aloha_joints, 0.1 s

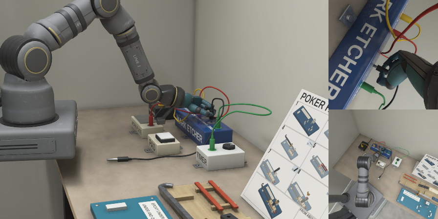R joints -36 54 -5 102 33 -50 -85, 591 200 85, 77 -51 -38, 56 83 2, 3, tips 12 28 89, 16 47 91, 6 38 52. Torso joints 587. Base. Camera 222 -1377 558, 13 95 -27, 99 -13 1
[-0.621, 0.945, -0.081, 1.773, 0.576, -0.874, -1.492, 0.03, 0.012, 0.028, 0.089, 0.016, 0.047, 0.091, 0.006, 0.038, 0.052, 0.587, 0.000, 0.000, 0.000]

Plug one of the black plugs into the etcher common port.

[-0.620, 0.988, -0.080, 1.751, 0.573, -0.882, -1.485, 0.00, 0.017, 0.044, 0.081, 0.019, 0.031, 0.080, 0.006, 0.039, 0.052, 0.586, 0.000, 0.000, 0.000]
